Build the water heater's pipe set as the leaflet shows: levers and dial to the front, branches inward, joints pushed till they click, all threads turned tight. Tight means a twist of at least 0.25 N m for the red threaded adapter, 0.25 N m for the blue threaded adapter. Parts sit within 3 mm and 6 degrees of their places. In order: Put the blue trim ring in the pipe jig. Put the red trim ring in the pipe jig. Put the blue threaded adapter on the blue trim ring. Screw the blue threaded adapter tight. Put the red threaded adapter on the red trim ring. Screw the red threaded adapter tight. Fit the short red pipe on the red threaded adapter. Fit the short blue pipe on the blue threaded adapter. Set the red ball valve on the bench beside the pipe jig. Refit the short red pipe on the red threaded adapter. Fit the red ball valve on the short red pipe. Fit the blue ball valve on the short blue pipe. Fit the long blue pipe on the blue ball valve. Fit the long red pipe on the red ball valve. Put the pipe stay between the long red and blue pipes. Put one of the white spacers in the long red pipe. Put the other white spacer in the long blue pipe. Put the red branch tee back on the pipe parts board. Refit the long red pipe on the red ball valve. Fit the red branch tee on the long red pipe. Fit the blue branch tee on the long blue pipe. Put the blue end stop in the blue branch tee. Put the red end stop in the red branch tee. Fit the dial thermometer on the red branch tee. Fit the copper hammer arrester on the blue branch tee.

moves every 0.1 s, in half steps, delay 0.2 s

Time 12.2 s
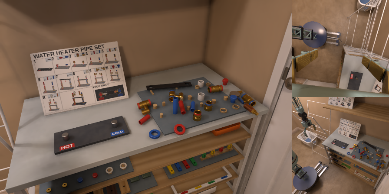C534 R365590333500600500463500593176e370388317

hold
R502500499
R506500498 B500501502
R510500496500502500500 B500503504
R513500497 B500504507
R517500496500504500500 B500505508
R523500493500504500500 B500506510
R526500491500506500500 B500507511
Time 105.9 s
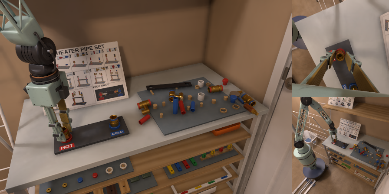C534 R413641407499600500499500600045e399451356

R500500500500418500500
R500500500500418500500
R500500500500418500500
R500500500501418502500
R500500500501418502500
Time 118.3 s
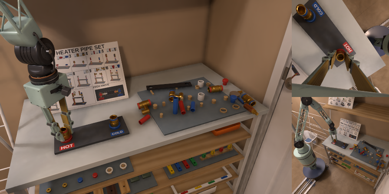C534 R413642406500600499443500418036e399452356

R501500502499582498500
R501500502499584498500
R501500502500584500500
R501500502500582500500
R501500502500582500500
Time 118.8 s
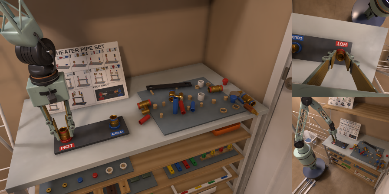C534 R413642406500600499402500479036e399452356

R501500502500582500500
R501500502500584500500
R501500502500584500500
R501500502502582499500
R501500502502582499500
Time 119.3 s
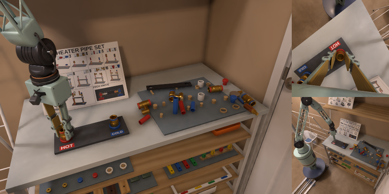C534 R413642406499600499415500553036e400452356

R501500502500582500500
R501500502498582501500
R501500502500584500500
R501500502500584497500
R501500502499582498500
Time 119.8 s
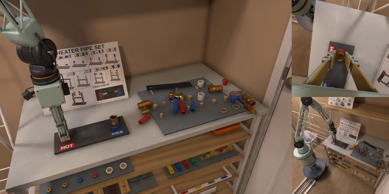C534 R413642406499600500474500597036e400452356

R501500502500582503500
R501500502501584502500
R501500502500584497500
R501500502499582496500
R501500502501582502500
